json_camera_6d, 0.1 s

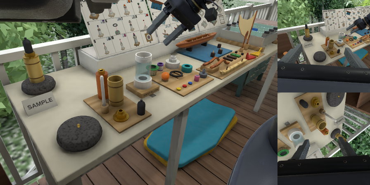R 65 -178 604, -67 59 46, -67 -22 -71, 74. L -90 -65 125, -19 -27 94, 98 -5 19, 110. Camera 456, 2 -85 -53
{"right": {"position": [0.065, -0.178, 0.604], "rotation": [0.317, 0.781, -0.537, -0.670, -0.216, -0.710], "gripper": 0.074}, "left": {"position": [-0.090, -0.065, 0.125], "rotation": [0.005, -0.962, -0.273, 0.981, -0.048, 0.186], "gripper": 0.110}}

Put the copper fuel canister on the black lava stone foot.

{"right": {"position": [0.039, -0.171, 0.620], "rotation": [0.610, 0.750, -0.257, -0.526, 0.141, -0.838], "gripper": 0.069}, "left": {"position": [-0.090, -0.066, 0.125], "rotation": [0.005, -0.962, -0.274, 0.981, -0.048, 0.186], "gripper": 0.110}}
